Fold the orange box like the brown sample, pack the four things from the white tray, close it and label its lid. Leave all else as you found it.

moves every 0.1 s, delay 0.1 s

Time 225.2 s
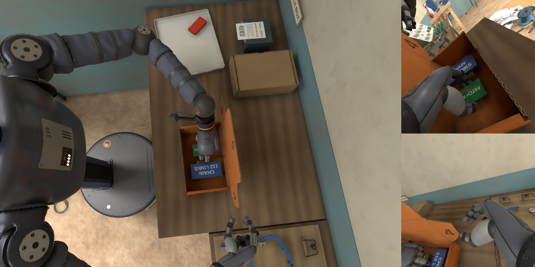C576 R528679227504557582600500495022t515528624i523565625m506565625r490540566l479539560e435693170 L502721288500600499487501599042t515483624i523426625m506426625r490457555l478458551e451672373

Lt500501500i500498500m500498500
Lt500502500i500497500m500497500
Lt500503500i500496500m500496500
Lt500508500i500492500m500490500r500501502l500501501
Lt500509500i500492500m500488500r500504504l500500503
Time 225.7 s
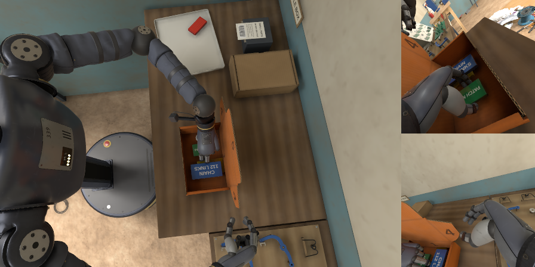C576 R528679227504557582600500495022t515528624i523565625m506565625r490540566l479539560e435693170 L502721288500600499487500599047t515486624i524422626m506425625r490457555l478458551e451672373

L499501500t500509500m500487501r500501505l500501503
Lt500504500m500489501r500501503l501502506
Lt500501500m500491501r500500506
L500501499t500498500i500499500l500500503
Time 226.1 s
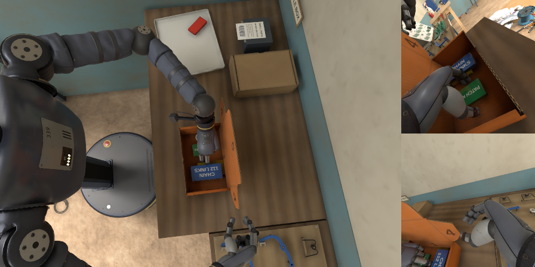C576 R529679228504557582600500495022t515528624i523565625m506565625r490540566l479539560e435693170 L502721289500600500487500599064t515494625i524415625m506415625r490459560l478460556e451672373

Lt500496500i500502500m501500500r500501504l500500502
L500498499t500491500i500504500m500505500r499500500l501500500
L500493499t501485499i500507499m500508499r500500497l501500498
L500485500t500501500i500498500m500501500r500500501l500500501
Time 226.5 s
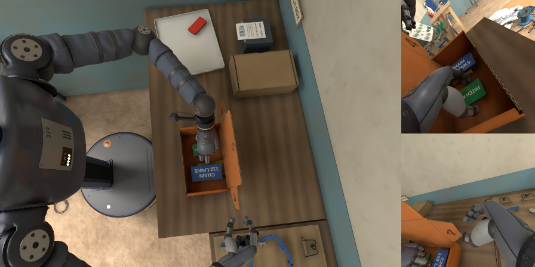C576 R529679227504557582600500495022t515528624i523565625m506565625r490540566l479539560e435693170 L502721288500600500487500599057t515489625i524418625m506416625r490460565l479460558e451672373

L500478500i500496500
L500470500r500500502l500500502
L500462500t500503500m500498500r500500501l501500501
L499459506500498500500
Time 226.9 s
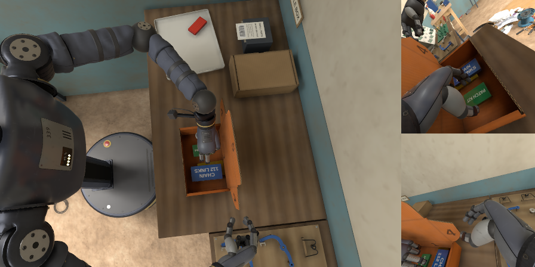C576 R529679227504557582600500495022t515528624i523565625m506565625r490540566l479539560e435693170 L502710288500600500487500599061t515491625i524415625m506416625r490460566l478460559e452669374

L497461516500495500500
L494472530500492500500
L491486543500488501500e476489536
L489495551500485501500
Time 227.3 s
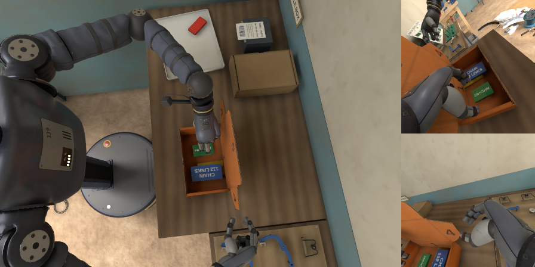C576 R529679227504557582600500495022t515528624i523565625m506565625r490540566l479539560e435693170 L501696297500600500478500598061t515491625i524415625m506415625r490460566l479460560e451662380

L489498553500484500500
L489499553500485500500
L490499553500486500500
L492499553501487500500
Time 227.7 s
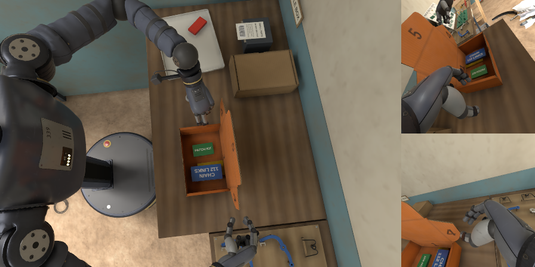C576 R529679227504557582600500495022t515528624i523565625m506565625r490540566l479539560e435693170 L496695320500600500457500590061t515491625i524415625m506415625r490460566l479460560e435659397

L493500553501488500500
L495500553501489499500
L497501554501491499500
L499501554502493499500e469485514
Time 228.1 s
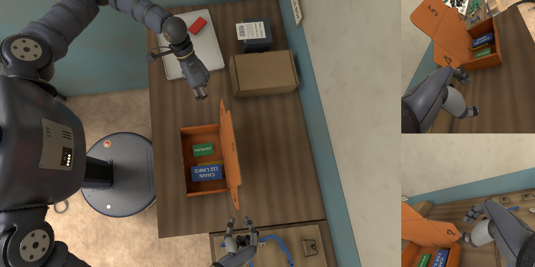C576 R529679227504557582600500495022t515528624i523565625m506565625r490540566l479539560e435693170 L493695343501600501442500581061t515491625i524415625m506415625r490460566l479460560e418655407

L501502553502494498500
L501502553502495498500
L501502553503495498500
L502502554503495498500
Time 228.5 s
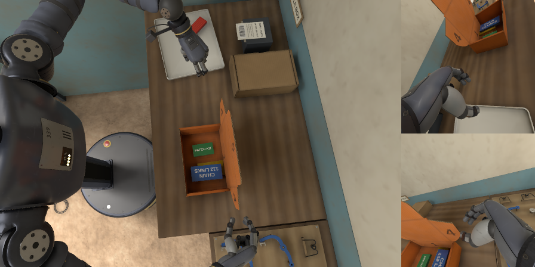C576 R529679227504557582600500495022t515528624i523565625m506565625r490540566l479539560e435693170 L493696366504600503435500576061t515491625i524415625m506415625r490460566l479460560e406650412

L502502553502495498500
L502503553502495498500
L502502553503495498500
L502502554503495498500
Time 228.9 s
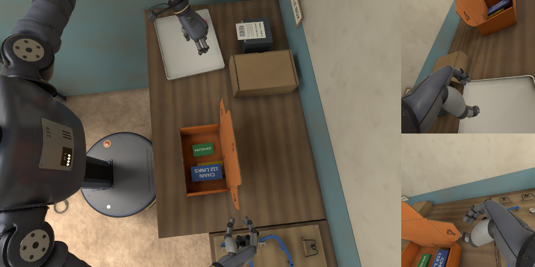C576 R529679227504557582600500495022t515528624i523565625m506565625r490540566l479539560e435693170 L494697389506600507429499571061t515491625i524415625m506415625r490460566l479460560e399647414

L502502553502495498500
L502502553502495498500
L502502551503495498500
L502502545503496498500
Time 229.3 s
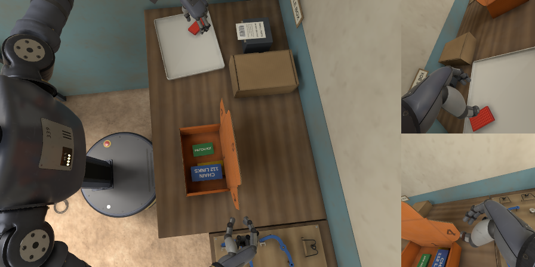C576 R529679227504557582600500495022t515528624i523565625m506565625r490540566l479539560e435693170 L495697412509599511424500565061t515491625i524415625m506415625r490460566l479460560e397646414

L502501536502497498500e504500499
L501501523501498499500e505497500
L500501510e503500500
Le500501500
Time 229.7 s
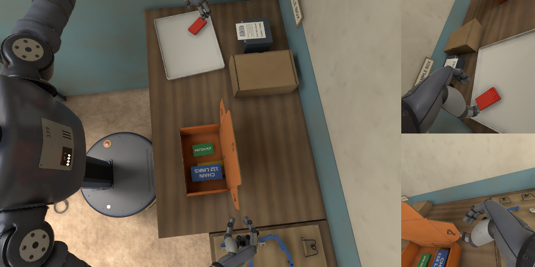C576 R529679227504557582600500495022t515528624i523565625m506565625r490540566l479539560e435693170 L496698425510599513422500562061t515491625i524415625m506415625r490460566l479460560e399647414

hold
hold
L500509500502500499500t500497500i500502500m500501500
L500519501503500497500t500492500i500504500m500504500r500499498l500500498
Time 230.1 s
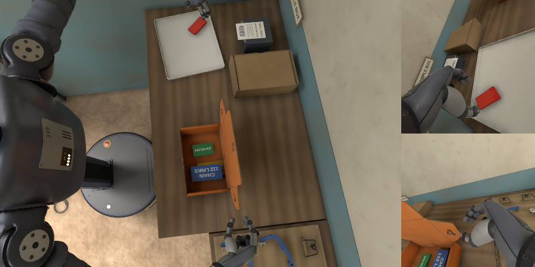C576 R529679227504557582600500495022t515528624i523565625m506565625r490540566l479539560e435693170 L496698425510599514422500562061t515491625i524415625m506415625r490460566l479460560e399647414

L500527502504500496500t500497500i500502500m500501500r500499500l500501500
L500529502505501496500t500501500i500499500r500500501
L500528502504501497500t500504500r500500501l500500501
L500524501503500497500i500499500
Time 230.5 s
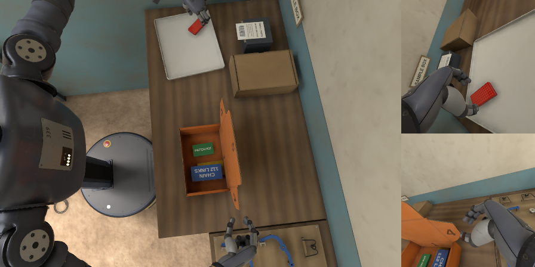C576 R529679227504557582600500495022t515528624i523565625m506565625r490540566l479539560e435693170 L496710426515597520422500563056t515488625i524417625m506416625r490460566l479461559e397648414

L500520500
L500516500
L500514500
L500512500
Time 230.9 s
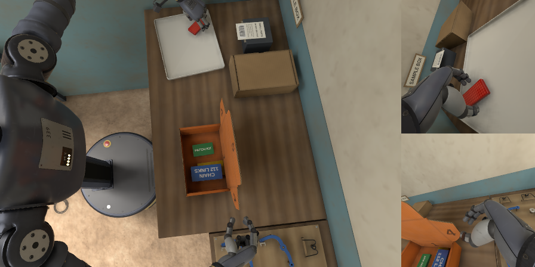C576 R529679227504557582600500495022t515528624i523565625m506565625r490540566l479539560e435693170 L496718427517596521422500563059t515490625i524416625m506416625r490459566l479461560e397651413

L500508500
hold
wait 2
Lt500492500i500509500m500508500
Lt500488500i500512500m500512500
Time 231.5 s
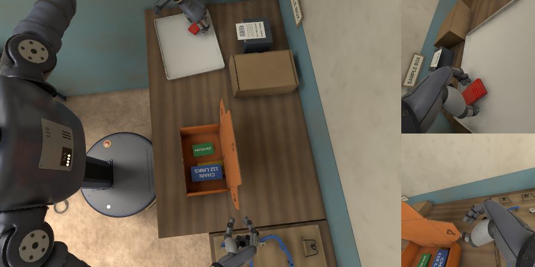C576 R528679227504557582600500495022t515528624i523565625m506565625r490540566l479539560e435693170 L496720427518596521422501563058t515490625i523417625m506416625r490459566l479461560e398652413

Li500512500m500512500
Lt500489500i500512500m500511500
Lt500499500i500499500m500500499
Lt500495499i500500499m500501499r500500498l500500498
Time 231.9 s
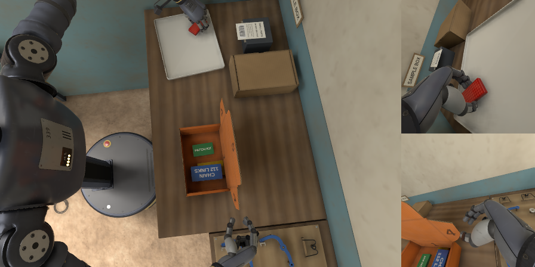C576 R528679227504557582600500495022t515528624i523565625m506565625r490540566l479539560e435693170 L497720426518596521422501562038t515481625i523427626m506428626r490459566l479461560e398652413

Lt501490497i500502499m500502498r500500497
Lm500504499l501500497
Lt501489498i500506500m500507499r500500497
Lr500500497l501499498
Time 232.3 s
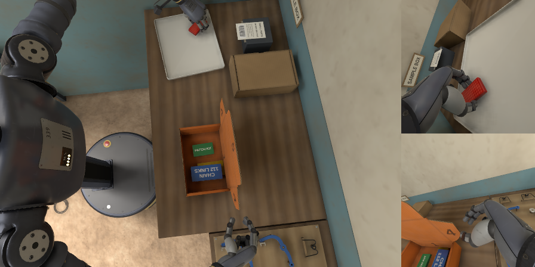C576 R528679227504557582600500495022t515528624i523565625m506565625r490540566l479539560e435693170 L496720427518596521422501562038t515479624i523425625m506426625r490460563l479461557e398652413

Li500507499l501500498
Li500506499r500500497l500500498
Ll500500498
hold
Lt500489498r500499497l500499498
hold
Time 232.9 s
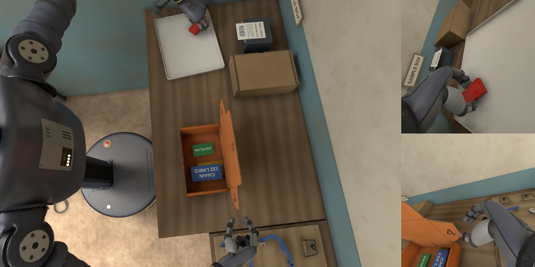C576 R528679227504557582600500495022t515528624i523565625m506565625r490540566l479539560e435693170 L496720427518596521422501562038t515479624i524426625m507427625r490460559l479460554e398652413

L499496501
L499485500r499499499l500499499
L500471500t500491498i499504499l500499499
L499463498t500493499m499505499r499499499
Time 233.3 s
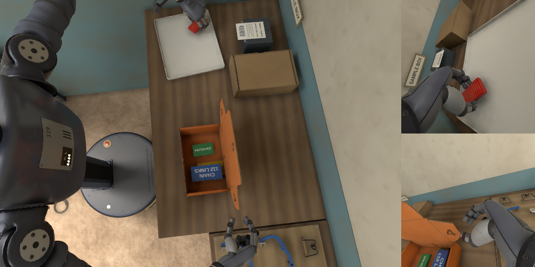C576 R529679228504557582600500495022t515528624i523565625m506565625r490540566l479539560e435693170 L496716427517596521422500563038t515479624i524426625m507427625r490458557l478459552e397651413

L499462491500501501500r500499499
L499465480499502501500t501492499i500503500
L499473468498503502500r500499500
L499485456497504503500
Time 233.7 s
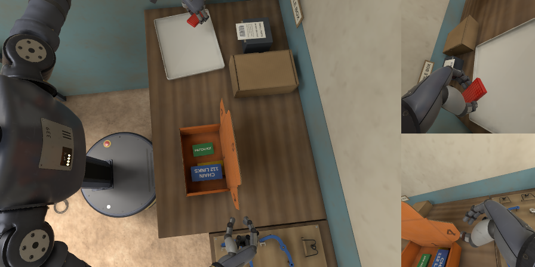C576 R529679227504557582600500495022t515528624i523565625m506565625r490540566l479539560e435693170 L496701421517596520423500564038t515480624i523427625m506427625r490458556l478458551e395646414

L499493449497504504500
L499496447496505504500
L498497446496505503500e505498500
L498497447496504503500t500492499i500505499e509501499
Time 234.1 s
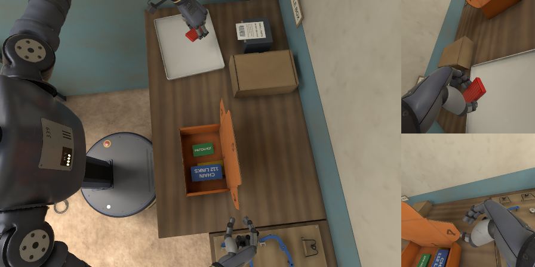C576 R529679227504557582600500495022t515528624i523565625m506565625r490540566l479539560e435693170 L495698399513598515428499569036t515479624i524426626m506429625r490457556l478458551e395646415

L498496447497504504500e512506498
L498497446497505504500e516507497
L498497447496505503500
L498497447496505503500
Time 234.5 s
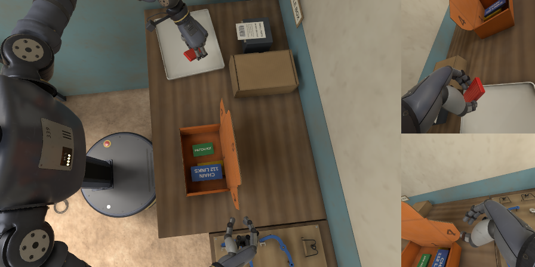C576 R529679227504557582600500495022t515528624i523565625m506565625r490540566l479539560e435693170 L494696376509599510432499574036t515479624i524426625m506429625r490457556l478458551e399647414

L498497447496505504500
L499497447496505504500
L500497446497505502500
L500498446498506501500
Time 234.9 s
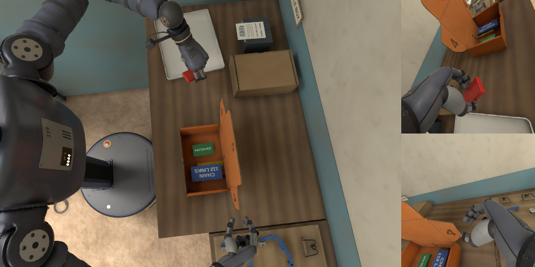C576 R529679227504557582600500495022t515528624i523565625m506565625r490540566l479539560e435693170 L493695353504600504438499578036t515479624i524426625m506429625r490457556l478458551e409651411

L502499446499508500500
L503499446500510498500e535508483
L505500446500512496500
L507500447501513494500
